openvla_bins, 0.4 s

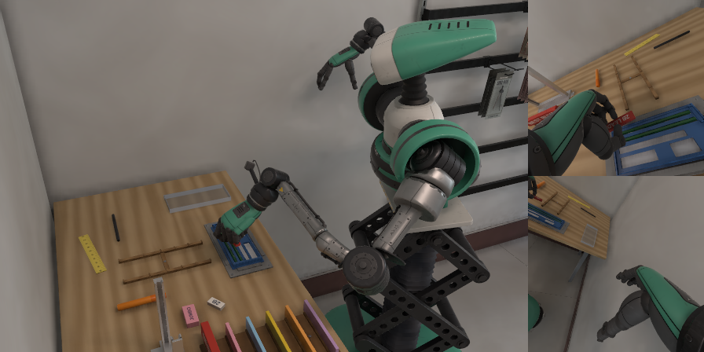R 254 -307 1706, 0 87 50, -100 1 -3, 96, tips 15 -12 123, 21 106 124, 4 106 125, -13 107 122, -28 104 102. L -89 174 1357, -10 77 63, 87 -25 43, 4, tips 18 -32 107, 19 -59 108, 7 -44 64, -10 -42 57, -22 -41 52. Base. Camera 901, 1 -87 -50

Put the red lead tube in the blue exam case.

128 128 128 128 128 128 255 128 128 128 128 128 128 128 128 128 128 128 128 128 128 128 161 143 160 129 153 141 0 128 128 128 128 128 128 128 128 128 128 128 128 128 128 128 128 128 128
